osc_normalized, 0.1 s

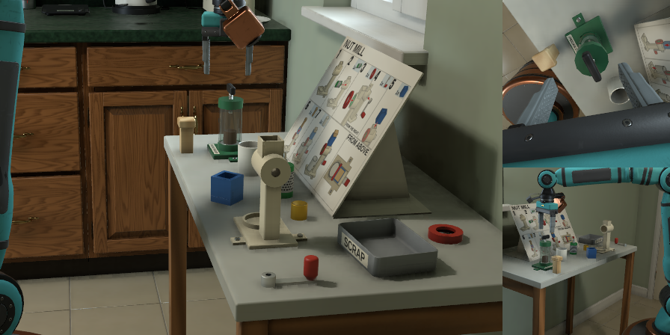R 455 516 193, 0 0 -100, 100 4 0, 79. Camera 623 -1289 541, -6 95 -30, 100 7 3

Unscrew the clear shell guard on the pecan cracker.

[0.011, 0.000, -0.110, 0.000, 0.001, -0.016, -0.27]
